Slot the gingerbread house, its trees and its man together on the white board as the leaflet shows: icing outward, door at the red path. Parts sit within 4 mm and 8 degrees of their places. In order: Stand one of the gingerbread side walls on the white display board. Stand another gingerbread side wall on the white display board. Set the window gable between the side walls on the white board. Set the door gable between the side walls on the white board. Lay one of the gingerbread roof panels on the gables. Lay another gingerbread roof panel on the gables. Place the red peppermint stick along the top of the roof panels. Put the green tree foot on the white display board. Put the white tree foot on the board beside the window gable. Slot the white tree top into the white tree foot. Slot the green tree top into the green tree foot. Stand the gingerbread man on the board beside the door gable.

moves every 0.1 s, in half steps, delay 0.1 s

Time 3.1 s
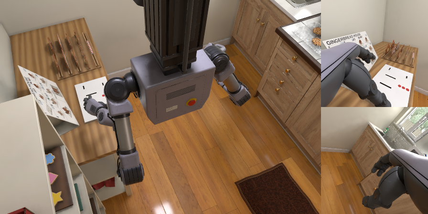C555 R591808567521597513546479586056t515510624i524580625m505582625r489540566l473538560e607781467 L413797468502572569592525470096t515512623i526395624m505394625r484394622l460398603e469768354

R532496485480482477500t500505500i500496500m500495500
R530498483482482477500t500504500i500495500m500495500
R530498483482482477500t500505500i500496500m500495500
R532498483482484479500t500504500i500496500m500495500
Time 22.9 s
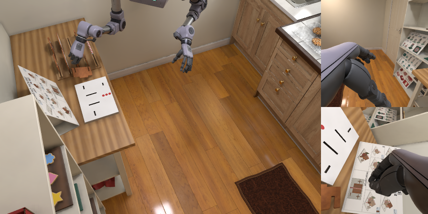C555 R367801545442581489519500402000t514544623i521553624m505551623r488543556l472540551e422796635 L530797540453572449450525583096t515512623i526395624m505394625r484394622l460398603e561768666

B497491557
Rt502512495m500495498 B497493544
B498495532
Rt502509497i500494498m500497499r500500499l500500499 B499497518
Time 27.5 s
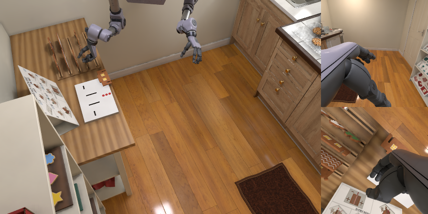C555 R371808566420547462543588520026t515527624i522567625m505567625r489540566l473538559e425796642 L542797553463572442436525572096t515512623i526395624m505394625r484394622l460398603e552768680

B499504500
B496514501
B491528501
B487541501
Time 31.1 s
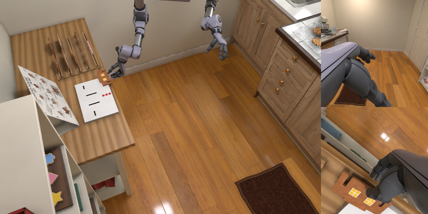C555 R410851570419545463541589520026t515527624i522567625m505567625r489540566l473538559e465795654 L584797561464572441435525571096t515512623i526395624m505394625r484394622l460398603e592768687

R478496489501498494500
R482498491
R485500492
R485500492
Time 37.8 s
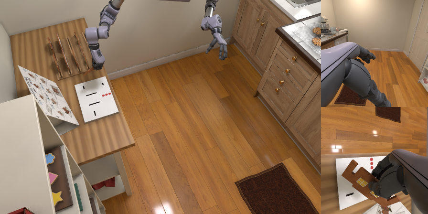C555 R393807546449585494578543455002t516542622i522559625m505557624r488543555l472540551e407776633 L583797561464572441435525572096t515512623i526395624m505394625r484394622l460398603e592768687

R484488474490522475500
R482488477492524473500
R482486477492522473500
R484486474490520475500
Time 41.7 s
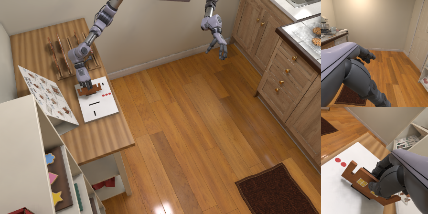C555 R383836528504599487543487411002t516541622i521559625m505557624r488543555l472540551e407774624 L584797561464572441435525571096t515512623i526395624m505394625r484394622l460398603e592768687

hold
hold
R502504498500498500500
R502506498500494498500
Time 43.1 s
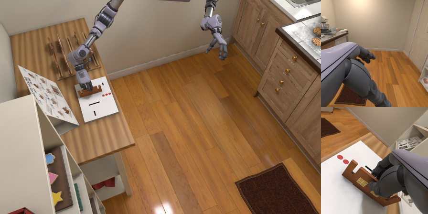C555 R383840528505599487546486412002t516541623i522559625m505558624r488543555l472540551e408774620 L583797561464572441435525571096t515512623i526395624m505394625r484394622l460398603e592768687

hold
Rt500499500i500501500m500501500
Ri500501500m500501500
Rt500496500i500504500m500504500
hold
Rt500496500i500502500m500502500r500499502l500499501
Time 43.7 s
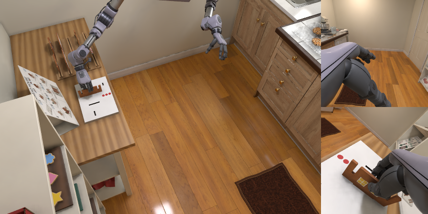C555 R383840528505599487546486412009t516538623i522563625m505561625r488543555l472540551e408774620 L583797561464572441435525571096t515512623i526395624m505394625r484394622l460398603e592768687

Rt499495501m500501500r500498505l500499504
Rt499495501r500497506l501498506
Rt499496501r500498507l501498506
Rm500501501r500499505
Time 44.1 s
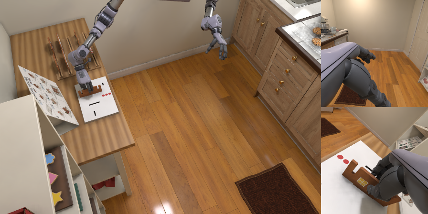C555 R383840528505599487546486412016t516533624i522564625m505563625r488541560l473539555e408774620 L583797561464572441435525571096t515512623i526395624m505394625r484394622l460398603e592768687

Rt500498500r500500504l500500502
R500490500t500499500l500500501
R500474500l500500501
R501462504500496500500
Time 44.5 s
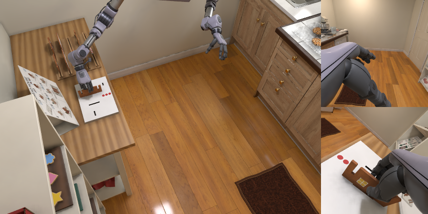C555 R383839528505599487546486412019t515530624i522564625m505564626r489540565l473538559e408774620 L584797561464572441435525571096t515512623i526395624m505394625r484394622l460398603e592768687

R505456507496490501500
R510460513492482503500t500499500
R515474520490474504500
R516486522488470504500
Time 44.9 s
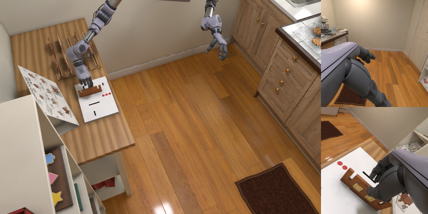C555 R385830530505599484555484418019t515530624i522564625m505564626r489540566l473538559e403772627 L583797561464572441435525571096t515512623i526395624m505394625r484394622l460398603e592768687

R516488522487468504500
R516488522488468504500i500501500
R516488522488468504500
R518488521488468504500
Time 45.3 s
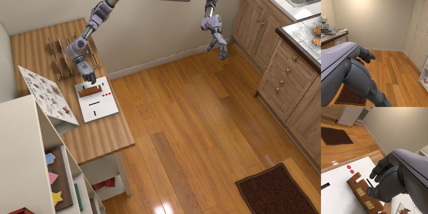C555 R388827534505597477571480433020t515529624i522564625m505564626r489540566l473538559e400770630 L583797561464572441435525572096t515512623i526395624m505394625r484394622l460398603e592768687

R516488524489468506500
R516488522489468506500m500501499
R516490522488468504500
R516488522488468504500m500501500
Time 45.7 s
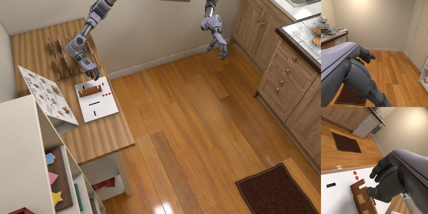C555 R392824538507595469586479455020t515529624i522565625m505564625r489540566l473538559e398767633 L583797561464572441435525571096t515512623i526395624m505394625r484394622l460398603e592768687

R516488522488470504500
R516488522488468504500t500499500
R516488522488468504500
R515488520489468506500
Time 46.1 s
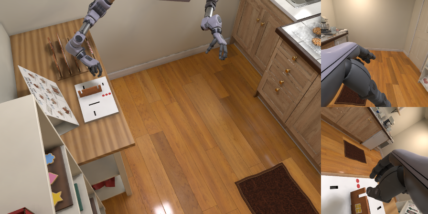C555 R396822543512592463595479479021t515529624i522565625m505565625r489540566l473538559e396765635 L583797561464572441435525571096t515512623i526395624m505394625r484394622l460398603e592768687

R516490522489468506500
R516488522488470504500i500501500m500501500
R516488522488470504500
R515488520489468506500
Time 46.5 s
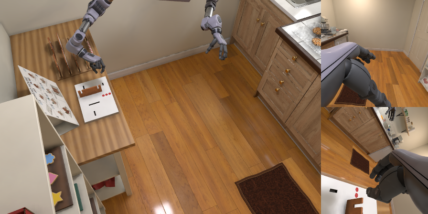C555 R400819548518589458598482504022t515528624i522565625m505565625r489540566l473538559e394764637 L584797561464572441435525571096t515512623i526395624m505394625r484394622l460398603e592768687

R515488520489468506500
R516488522488468504500
R514488522490468504500
R515488520491468506500
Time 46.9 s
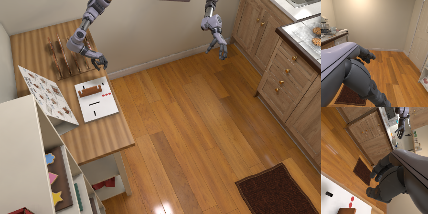C555 R403816552525586455595488530023t515528624i522566625m505566625r489540566l473538559e393762638 L583797561464572441435525571096t515512623i526395624m505394625r484394622l460398603e592768687

R515488520489468506500
R515490520488470504500t500499500i500501500
R513490518488472504500
R510492514492478503500
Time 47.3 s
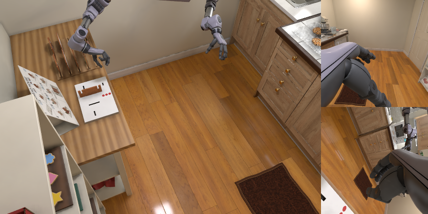C555 R407813557533583455584496554023t515528624i522566625m505566625r489540566l473538559e392761640 L583797561464572441435525571096t515512623i526395624m505394625r484394622l460398603e592768687

R508494511494484503500
R505496505496490503500
hold
hold
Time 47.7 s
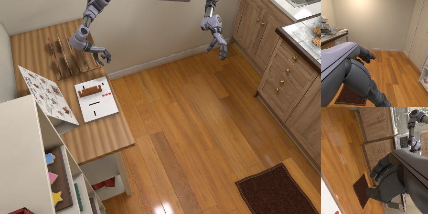C555 R409812559536582455578501563024t515527624i522567625m505566625r489540566l473538559e392761640 L583797561464572441435525571096t515512623i526395624m505394625r484394622l460398603e592768687

hold
B500499499
B500492494
B500479485
B500465474
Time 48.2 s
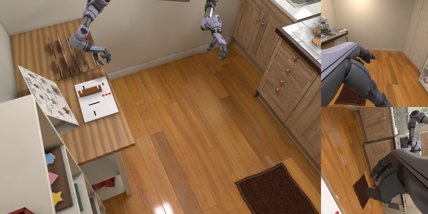C555 R408812560536582455578500563024t515527624i522567625m505566625r489540566l473538559e391761641 L582797560463572441435526572096t515512623i526395624m505394625r484394622l460398603e591768687

B499453465
B498445459
B498441455
B498441455
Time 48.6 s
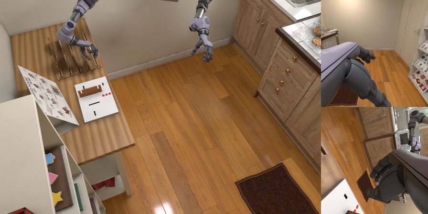C555 R381812574531582451584500554024t515527624i522567625m505566625r489540566l473538559e373761657 L555797557458572445443525578096t515512623i526395624m505394625r484394622l460398603e576768683

B499446459
B499455466
B499467474
B500481484
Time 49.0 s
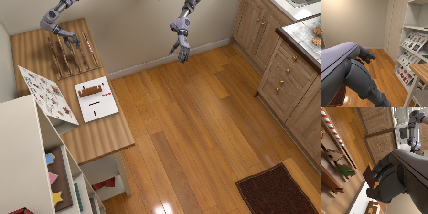C555 R349812597525582448590501543024t515527624i522567625m505566625r489540566l473538559e352761679 L519798558451572451453525585096t515512623i526395624m505394625r484394622l460398603e557768679

B500493494
hold
hold
hold
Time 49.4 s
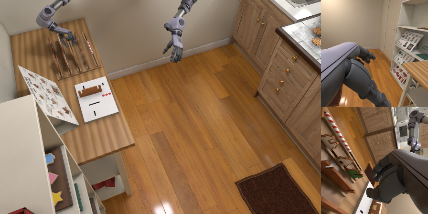C555 R343812602523582447591500541024t515527624i522567625m505566625r489540566l473538559e348761685 L512797558450572453455525586096t515512623i526395624m505394625r484394622l460398603e552768679

hold
hold
R500514500
R500528502
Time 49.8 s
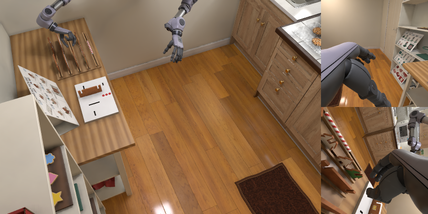C555 R343812602523582447591500541024t515527624i522567625m505566625r489540566l473538559e348761684 L512797558450572453455525586096t515512623i526395624m505394625r484394622l460398603e553768679

R502542502
R500552502
R502552502
R500548502500500500500
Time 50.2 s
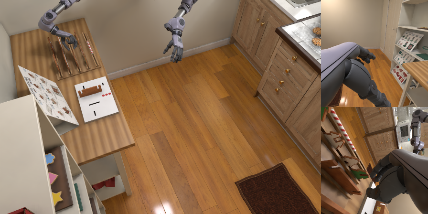C555 R343821602524582447591500541024t515527624i522567625m505566625r489540566l473538559e352767682 L512797558450572453456525586096t515512623i526395624m505394625r484394622l460398603e553768679

R500538502
R500526500
R500514500
hold
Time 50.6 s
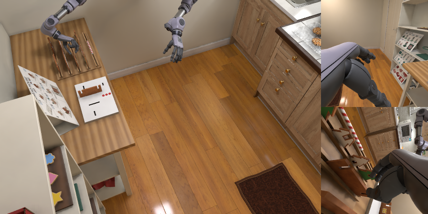C555 R343829603524581447591500541024t515527624i522567625m505566625r489540566l473538559e356771679 L512797558450572453455525586096t515512623i526395624m505394625r484394622l460398603e553768679

hold
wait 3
R502500500
hold
hold
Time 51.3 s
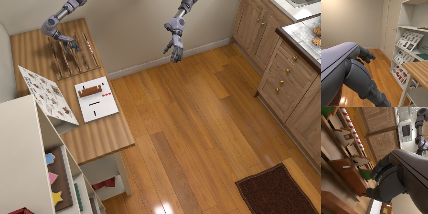C555 R343830603523582447591500541024t515527624i522567625m505566625r489540566l473538559e356772679 L512797558450572453456525586096t515512623i526395624m505394625r484394622l460398603e553768679

hold
R500512500
R500524500t500501500i500499500m500498500
R500534500498498500500t500500501m500499500
R498536500t501505499i500497499m500497499r500500499l500500499
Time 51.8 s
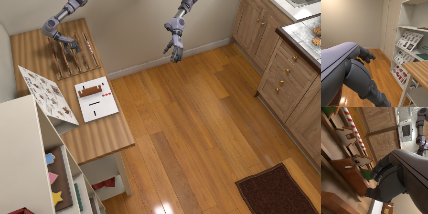C555 R344832603524581447591500541024t515528624i522567625m505566625r489540566l473538559e357773678 L512797558450572453456525586096t515512623i526395624m505394625r484394622l460398603e553768679

R500532500t500501500i500499500m500498500r500500501l500500501
R500524500t500503500i500496500m500497500
R500514500t500504499i500499500m500498499r500499500l500501500
Rt501514496i500494498m500494497r500500497l500500497
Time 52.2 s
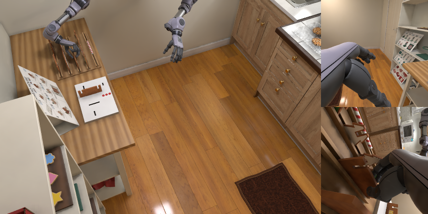C555 R343839603524581447591501542019t515530624i522564625m505563625r489540566l473538560e360776674 L512797558450572453455525586096t515512623i526395624m505394625r484394622l460398603e553768679

Rt500501500i500499500m500500501r500500499l500500499
Rt500501500i500499500m500499500
Rt501506498i500496499m500496499r500500499l500500499
Rt502516494i499491497m500491496r500500497l500500497
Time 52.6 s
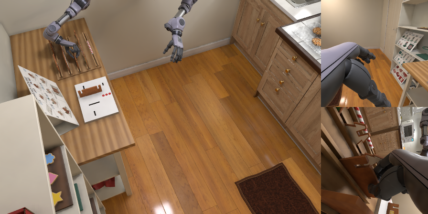C555 R343840603524581447591501542011t515536623i522561625m505561625r489540565l473538558e360776674 L512797558450572453456525586096t515512623i526395624m505394625r484394622l460398603e553768679

Rt499495502i500502501m500501501r500500501l500500501
Rt499495502m500501501
Rt500503499i500501500m500498499r500500501l500500501
Rt502514495i499493498m500493497r500500497l500500497
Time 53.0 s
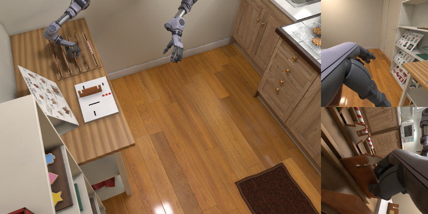C555 R343840603524581447591501542009t515536623i522561625m505559624r489540565l473538558e360776674 L512797558450572453456525586096t515512623i526395624m505394625r484394622l460398603e553768679

Rt502515495m500493497r500500497l500500497
Rt501511497r500500497
Rm500493498r500500497l500500498
hold
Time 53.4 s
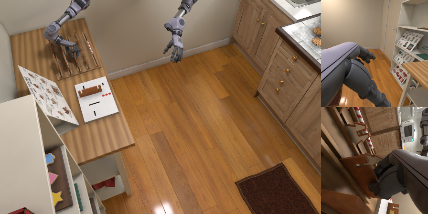C555 R343840603524581447591501542003t515540622i521558624m505558624r489540562l473538556e360776674 L512797558450572453456525586096t515512623i526395624m505394625r484394622l460398603e553768679

Rt501511496i500495498m500492497r500501497l500500498
Rt501512496r500501497l500501498
R500498500
R500484500
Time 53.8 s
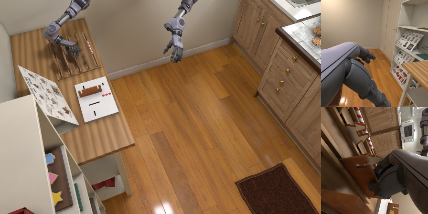C555 R343840603524581447591501542003t515540623i521557624m505557624r488541558l473538553e360776674 L512797558450572453456525586096t515512623i526395624m505394625r484394622l460398603e553768679

R502468500i500495499r500501499l500501498
R503452495500506500500
R510444486500512500500
R520450476500520498500i499493498m500492497r500501499l500501499
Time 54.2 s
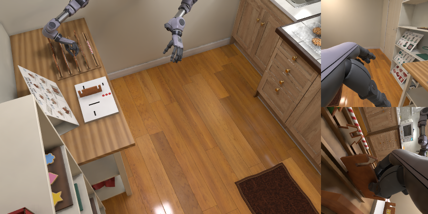C555 R344833602522581446592501540002t515540623i521558625m505557624r488542557l472539551e357773678 L512797558450572453456525586096t515512623i526395624m505394625r484394622l460398603e553768679

R531460467500528498500
R535470464500532498500
R536470460498534498500
R532470460498534500500
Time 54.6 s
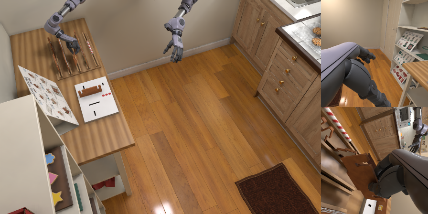C555 R349824595512582444598500521002t515540623i521557625m505556625r488543556l472540550e356770685 L512797558450572453456525586096t515512623i526395624m505394625r484394622l460398603e553768679

R532470460500534500500
R534470462500534498500
R534470460498534498500
R534470460498532500500
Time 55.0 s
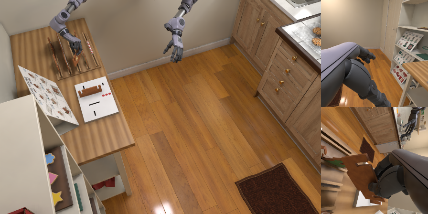C555 R356817586497582443600500495002t515540623i521557625m505556625r488543556l472540550e359772688 L512797558450572453456525586096t515512623i526395624m505394625r484394622l460398603e553768679

R534470460498532500500
R534470460500534500500
R534470460500532500500
R534468458498532500500
